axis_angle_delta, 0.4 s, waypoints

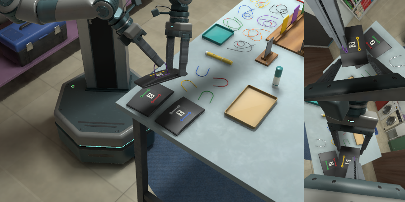R 565 323 213, 14 65 -75, 77 40 49, 2. L 539 379 157, 55 -3 -83, -77 -39 -50, 104. Camera 1683 378 1159, -70 -5 -71, -6 100 -1

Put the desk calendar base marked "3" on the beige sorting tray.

right position: 0.3 0.2 -0.6; rotation: -0.58 -0.58 -0.56 0.9; gripper: 0.0
left position: 0.0 -0.1 0.1; rotation: -0.68 -0.72 -0.15 0.6; gripper: 9.4
